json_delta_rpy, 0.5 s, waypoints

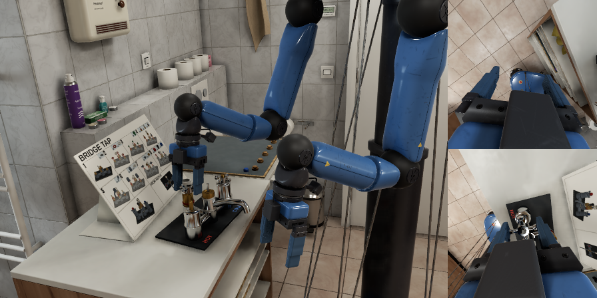R 546 -115 1068, 15 10 -98, 54 -84 0, 57. L 464 215 1033, 20 0 -98, 0 -100 0, 94. Base. Camera 875 862 1564, -39 -85 -36, -90 44 -7

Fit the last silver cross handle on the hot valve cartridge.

{"right": {"position": {"x": -0.7, "y": 0.0, "z": -12.5}, "rotation": {"roll": -0.7, "pitch": -0.2, "yaw": 0.5}, "grip": 0.50}, "left": {"position": {"x": 0.3, "y": 0.2, "z": -0.2}}, "base": {"forward": 0.0, "left": 0.1, "turn_left": 0.0}}
